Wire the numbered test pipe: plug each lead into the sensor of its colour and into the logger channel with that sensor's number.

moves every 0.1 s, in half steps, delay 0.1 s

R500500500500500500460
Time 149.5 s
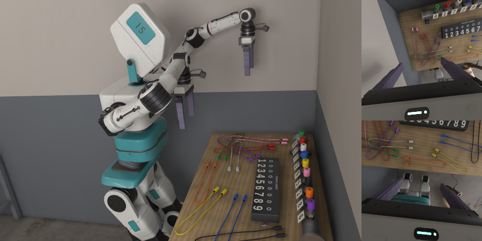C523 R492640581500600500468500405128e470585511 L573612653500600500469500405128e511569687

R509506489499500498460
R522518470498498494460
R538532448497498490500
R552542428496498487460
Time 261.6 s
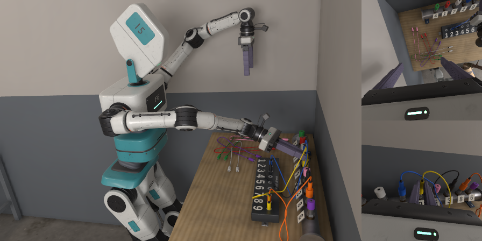C523 R605672538580536453449500414013e493617535 L573612653500600500469500405128e511569687

hold
hold
R500504500501500502514
hold
hold
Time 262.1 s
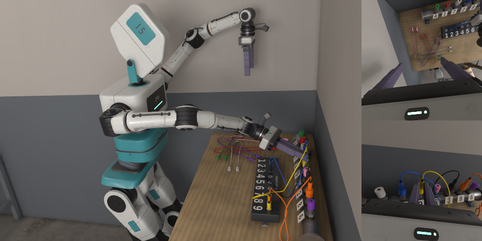C523 R606672538579538453449500414013e492616535 L573612653500600500469500405128e511569687

hold
hold
hold
hold
hold
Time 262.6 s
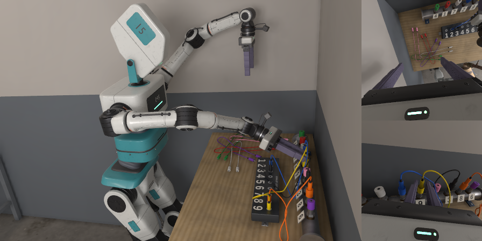C523 R606672538579539453449499414027e493616535 L573612653500600500469500405128e511569687

hold
R481494506 L503518497501510504460
R459486511 L505536496502520508460e521524501
R437482506 L505544496505528509460e527528498
R417482497 L505542496505534509500e523524488
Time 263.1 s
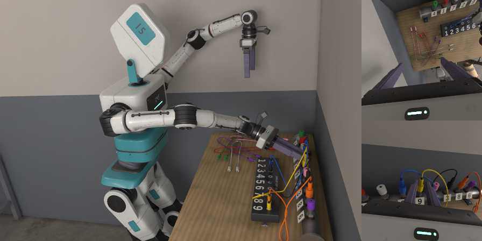C523 R601671539579539453449500414027e491613532 L574616653497600501462500408128e513572687

R401482486504498507500 L506542494506536511500e520522479
R389482477509496514500 L507544496508538510500
R384484473511496520500 L508546498509538510500
R383486471512496523500 L508546498509538510500
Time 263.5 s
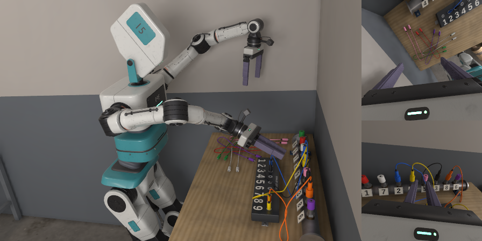C523 R580666537578544456451500413027e482602517 L575625652490599507438500421128e519577683

R383486469513496527500 L508546498509538510500
R382488467513494527500 L508544498511540507460
R382488467513494527500 L510544497512540505460
R381488465513494527500 L510544497512538505460
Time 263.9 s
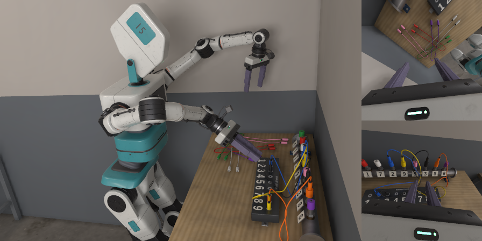C523 R555663530571561464455500411027e464593500 L577636651487597518418500443088e523582678

R383488464513494527500e386490447 L510546497513538506460e507512477
R383488462511494528500 L512544498512538505460
R381488463511496528500 L512544498514538504464
R381488463511496528500 L512544498513540502500
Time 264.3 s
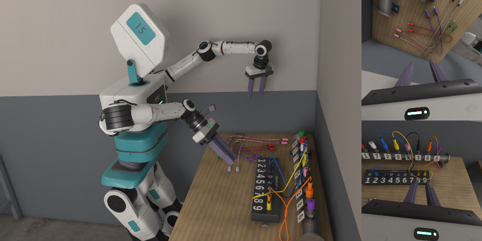C523 R529660522559577474460500409027e438591488 L579645651490595531405500470044e525585673

R382488461511494528500 L514544498513540500500
R382486461511494528500 L514544498513538500500
R381486463510494530500 L513544496513538500500
R383486462510494530500 L515544495514540498500
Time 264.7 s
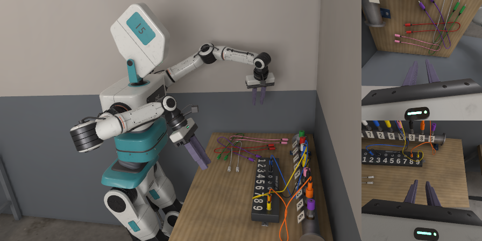C523 R504657514544588483463501407027e413602481 L582655650500591542400500500027e526588672

R396488464509494527500 L516544497513538496500
R415490471507494521500 L513542496511536496500e509522514
R443494481503498516500 L517548494513542496500e512532519
R469498489501500510500 L521556493515548493500e513532519
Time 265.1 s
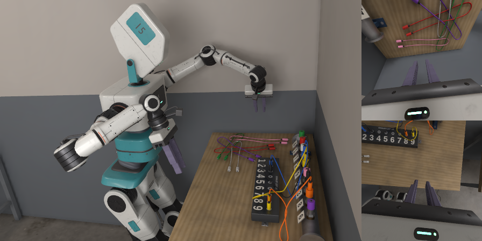C523 R481654507528596491468501405027e400616481 L585665649515586549404500529027e528591672

R486498496 L522560491516554491500e510532524
L524562490515556489500e512542530
R499500498501500502500 L525564488515558487500e510540530
L525564486514558485500e507544535
